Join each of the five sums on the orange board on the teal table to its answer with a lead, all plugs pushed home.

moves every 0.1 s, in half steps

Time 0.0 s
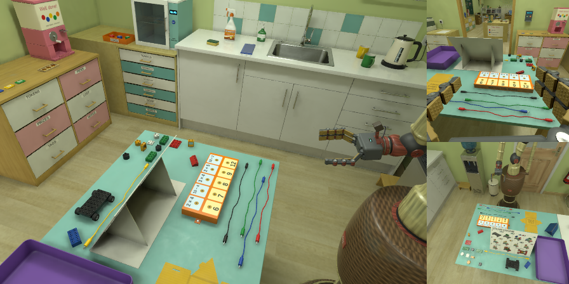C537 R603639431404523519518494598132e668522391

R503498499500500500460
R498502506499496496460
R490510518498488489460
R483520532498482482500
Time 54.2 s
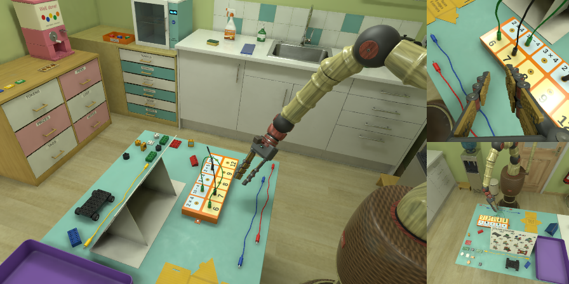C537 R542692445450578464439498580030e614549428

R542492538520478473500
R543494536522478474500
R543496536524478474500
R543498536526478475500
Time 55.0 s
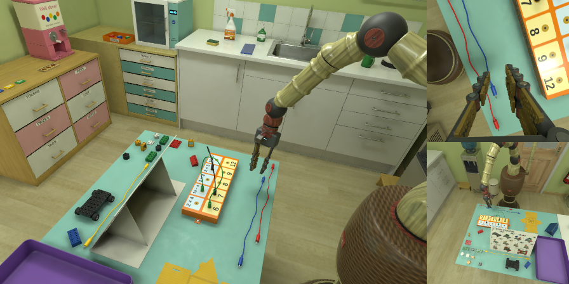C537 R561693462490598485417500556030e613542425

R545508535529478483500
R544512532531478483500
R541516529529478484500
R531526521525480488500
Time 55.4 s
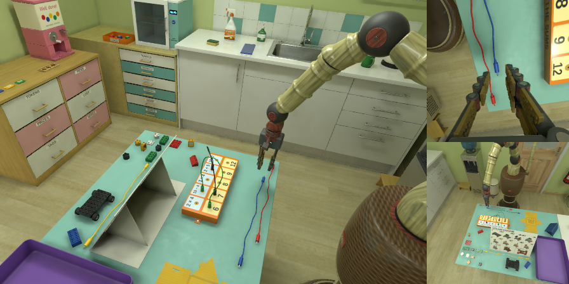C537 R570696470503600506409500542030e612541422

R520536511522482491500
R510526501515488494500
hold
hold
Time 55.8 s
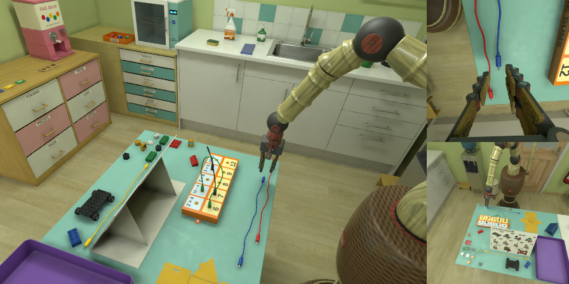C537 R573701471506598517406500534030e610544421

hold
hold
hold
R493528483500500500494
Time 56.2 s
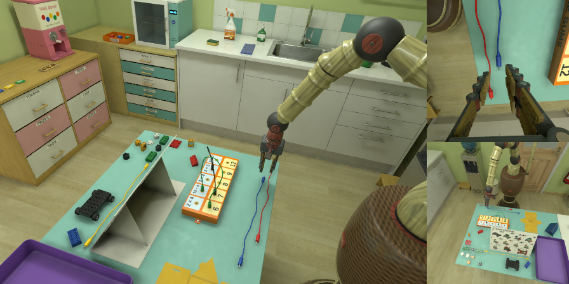C537 R573701471506598517406500534030e610544421

R486558472
R489568475
R494556487
R500536494
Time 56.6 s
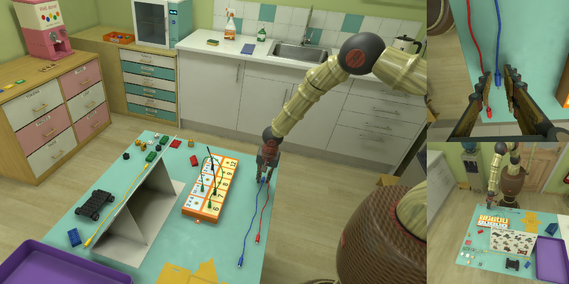C537 R570715467507598517406501534024e603554423

R501518496
R503506499
hold
hold
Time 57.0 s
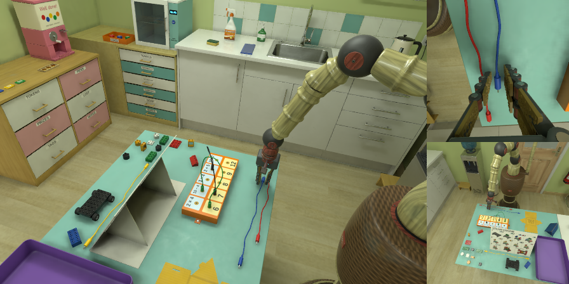C537 R570717467506598517406499534024e603556424

R503502499501500498476
hold
R503502497
hold
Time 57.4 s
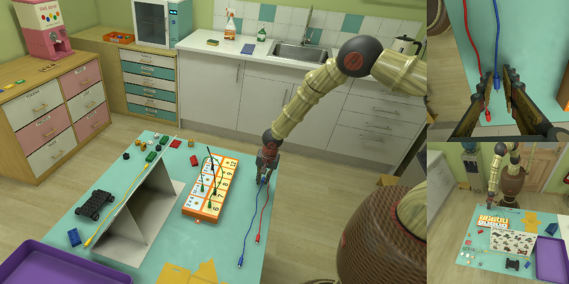C537 R570717467506598517406499534019e603556423

hold
hold
hold
hold
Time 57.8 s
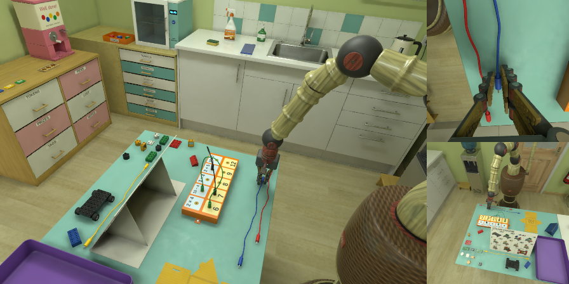C537 R570717467506598517406500534012e603556423

hold
hold
R498476495489502502500
R492454493477504507500
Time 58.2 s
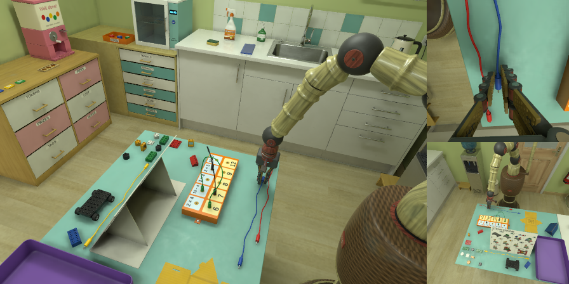C537 R569715467505599512406500535012e603554424

R477446499471510511500
R470454502468514514500
R462458506467516516500
R459462507467518516500
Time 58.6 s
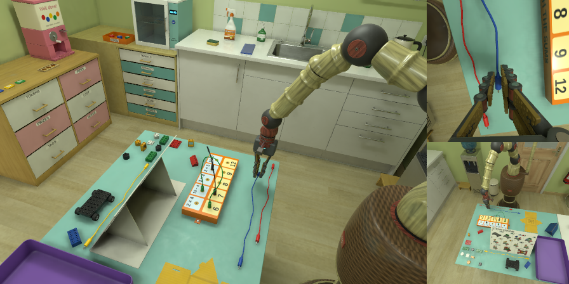C537 R562706467495599489410500544012e607550430

R459464507469518517500
R460466505468518519500
R460466505469518521500
R460470505471518522500
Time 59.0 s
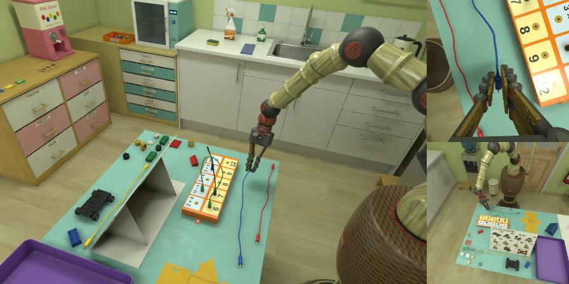C537 R555700469482594471416501554012e610553437

R460472505471520522500
R460474505473522523500
R461478503475522523500
R463482504475522523500
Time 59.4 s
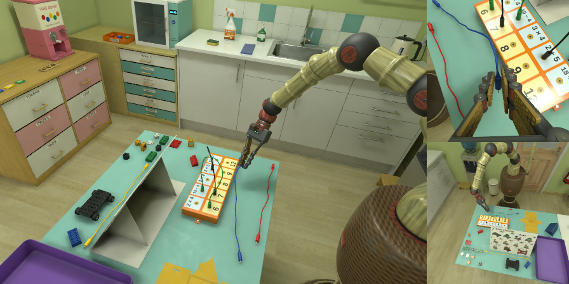C537 R545695470460580456426500568012e612559443

R461484503476522526500
R461486503478522526500
R461488502478524526500
R460490499480524527500
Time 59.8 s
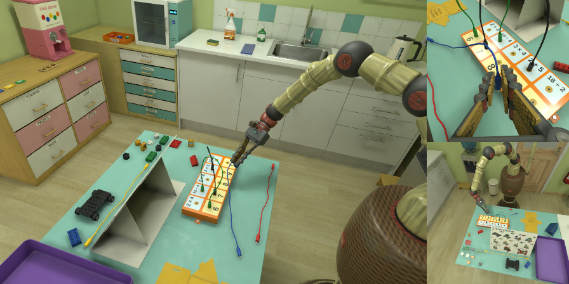C537 R537693471442566452437501577012e614566448

R456494498482522528500
R453496494481522530500
R446500490481522530500
R443506482483520532500
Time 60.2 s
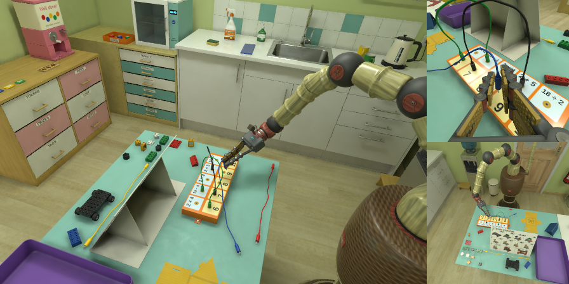C537 R525694469421542455451501587012e613575451

R434512475485516533500
R430518470485514531500
R436520470489510526500
R452520475493508519500
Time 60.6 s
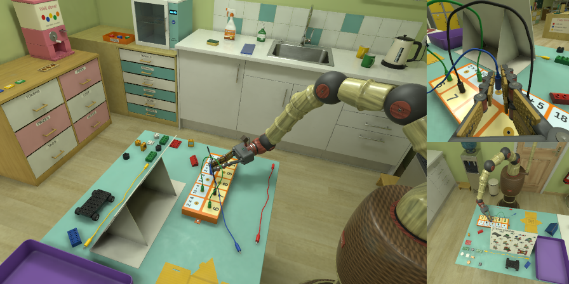C537 R511699464411522459458500591012e606591450

R475510485496504511500
hold
hold
hold
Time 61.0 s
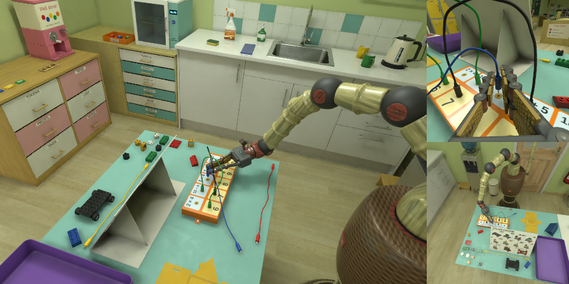C537 R509700463410518460459500591012e604595449

hold
R497504497502500501500
R499508496
R501510496
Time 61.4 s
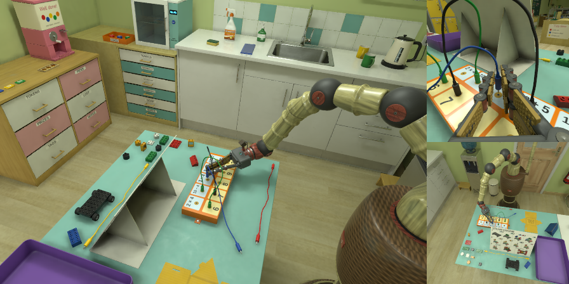C537 R509701463410518460459499591012e603597449

R501506496
R501504496
R501502498
R501506498502500501500
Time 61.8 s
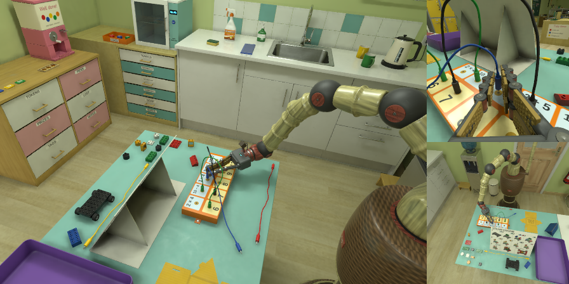C537 R509702463410518460459499591012e603598449

R501508498
hold
hold
R501508496
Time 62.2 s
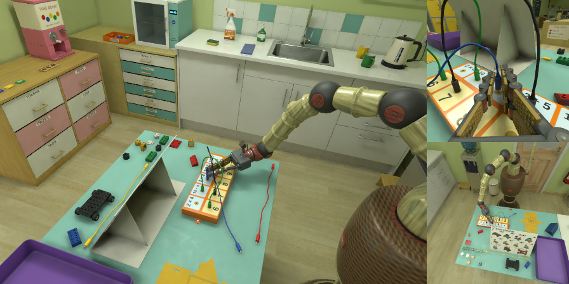C537 R509703463410517460459499591012e603600450

R501514496
R501516496
R502516494
R502520494501502498500
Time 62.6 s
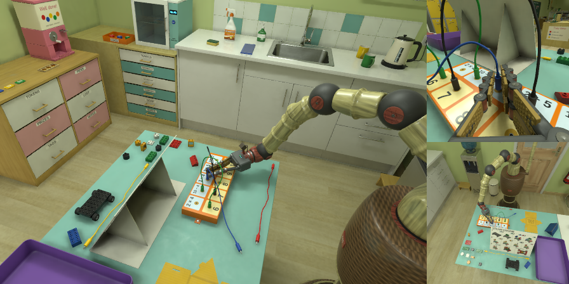C537 R509705463410516460459498591012e603602450

R502522494
R502522494
hold
hold
R501504496
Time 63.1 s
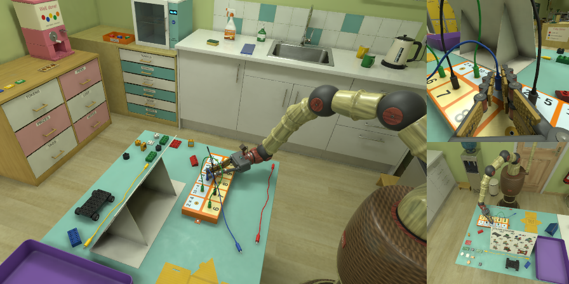C537 R509706463410515460459498591012e603603450

R501496496502500494511
R501494496
hold
hold
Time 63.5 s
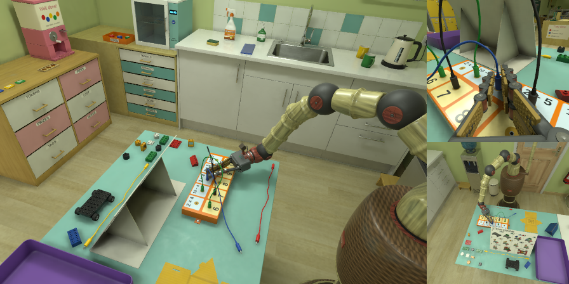C537 R509706463410517460459499591012e603601450

hold
hold
hold
hold
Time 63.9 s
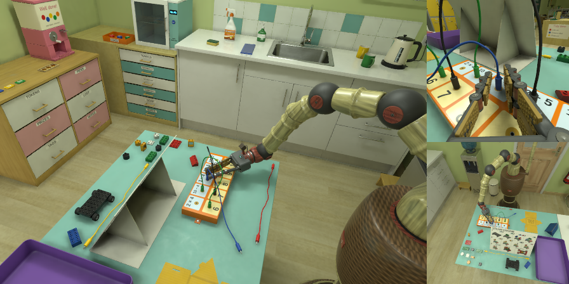C537 R509705462410518460459499591023e603601450

R506494500501500498507
R530484510505500491500
R554470521509500480500
R571458520512498472500
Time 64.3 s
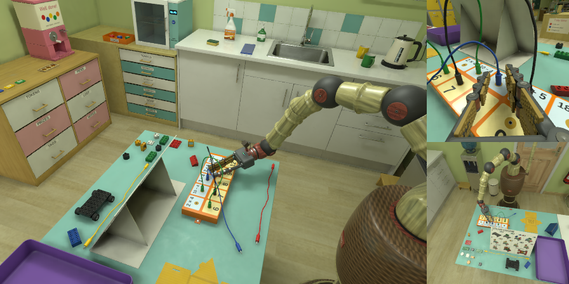C537 R515703465412526461460499591030e607592451

R575458509515494467500
R563464490516488465500
R543470466516484465500
R529478447517480468500
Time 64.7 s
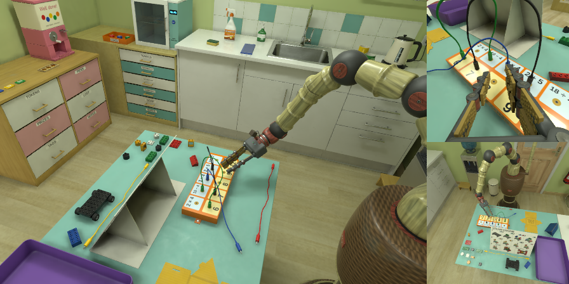C537 R529696463423550460453499588030e612570446

R521480433517478470500
R515482425516476472500
R509486418517474474500
R507490413519474475500
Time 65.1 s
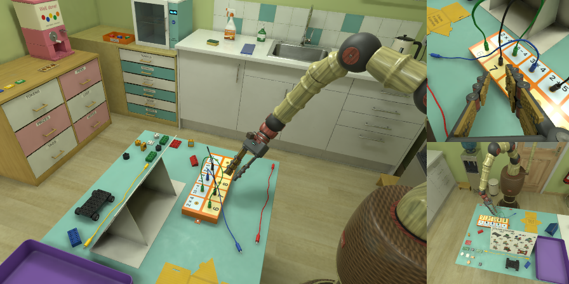C537 R532693450440568457441499581030e609556435

R505492411521474476500
R503494410520474477500
R503496410520474477500
R505500411522476478500
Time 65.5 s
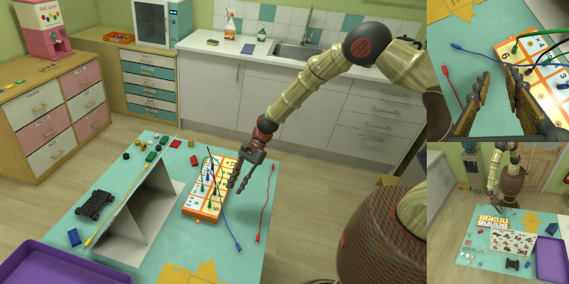C537 R533692429464585460425500566030e602546420

R505504411524476481500
R505506411523476483500
R505508411525474483500
R505510411526474486500
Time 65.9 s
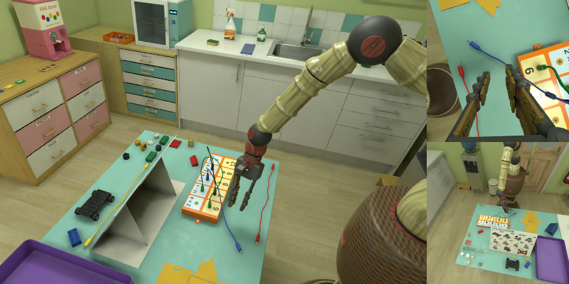C537 R534695409483595472414500551030e596540403

R505512411526476486500
R510514410526476486500
R508514414525476488500
R508512422522480491500
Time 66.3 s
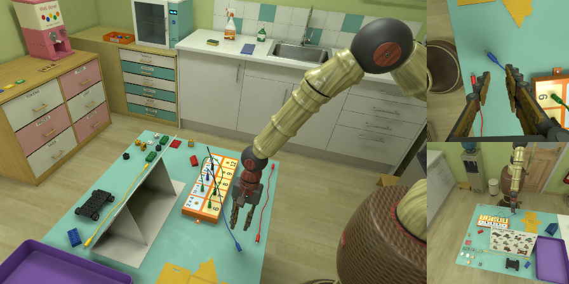C537 R535698389497600491406500535030e589538384

R507510437519480494500
R507504467511468498500
R505498491503450499500
R503496503498426499500
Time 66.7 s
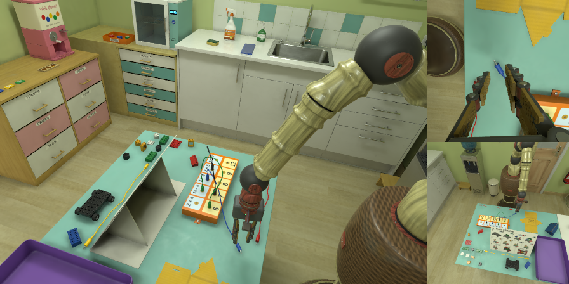C537 R535700380500600501401500515030e587539375

R501498503498406499500
R502498501500396500500
R502496501499394502500
R502496501499394502500
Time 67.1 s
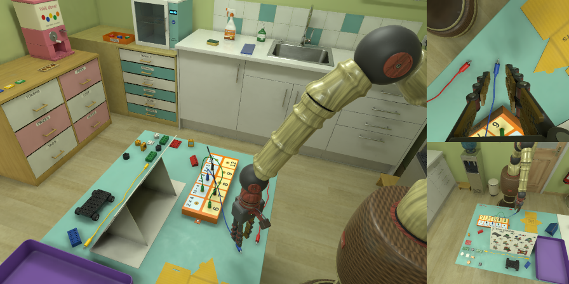C537 R535700381500600500421500438030e587539375

R504496501500394500500
R502496501500394500500
R502496501500394500500
R502496501500396500500
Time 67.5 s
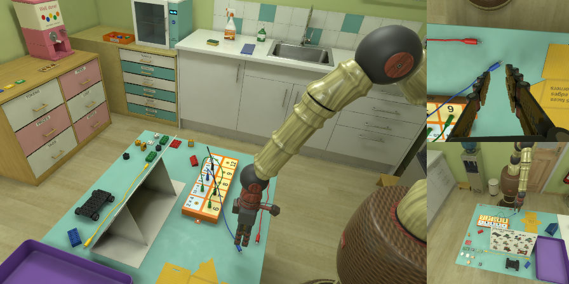C537 R535700381500600500490500401030e588539375

R504498501500396500500
R504498501500394500500
R502496501500394500500
R502496501500394500500
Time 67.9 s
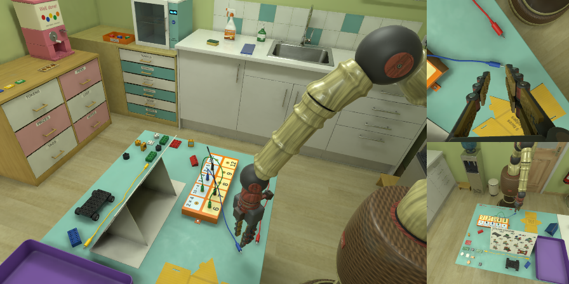C537 R535700381500600500564500423030e588539375

R504498501500394500500
R504498501500394500500
R502496501500398500500
R502496501500416500500
